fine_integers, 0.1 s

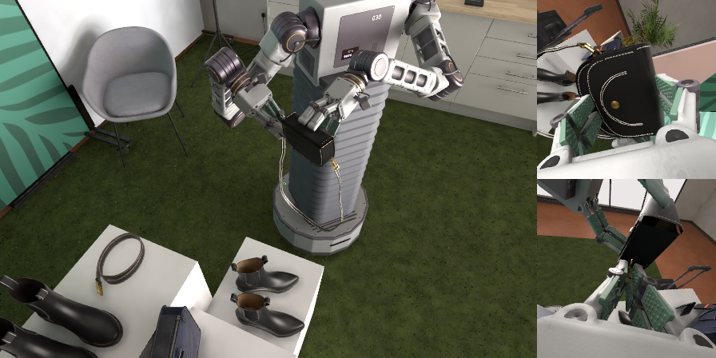R 426 -446 408, 73 44 -52, 48 -88 -7, 9. L 509 -398 444, 36 -83 -42, 16 -39 91, 94. Camera 1056 -718 1021, -60 22 -77, 36 93 -2
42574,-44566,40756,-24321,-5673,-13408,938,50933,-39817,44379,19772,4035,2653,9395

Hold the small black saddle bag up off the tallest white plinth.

42858,-45336,40355,-24822,-6448,-13976,0,50879,-39622,44745,20136,4159,2507,8497
